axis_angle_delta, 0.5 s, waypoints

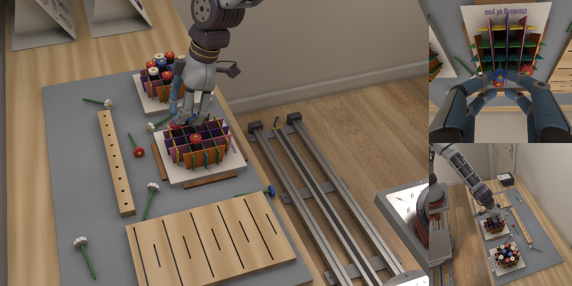R 683 -410 122, 30 0 -95, 1 100 0, 19, tips 18 -17 147, 18 17 147, -18 15 146, -18 -15 146. Base. Camera 862 333 777, -23 -68 -70, -95 32 0

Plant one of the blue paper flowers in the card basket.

position: 0.1 0.0 -0.6; rotation: -0.74 -0.62 -0.26 0.1; gripper: 0.4; thumb: 0.0 0.2 -0.1; index: 0.0 -0.2 0.0; middle: 0.0 0.0 0.0; ring: 0.0 0.0 0.0
base: 0.0 0.0 0.0
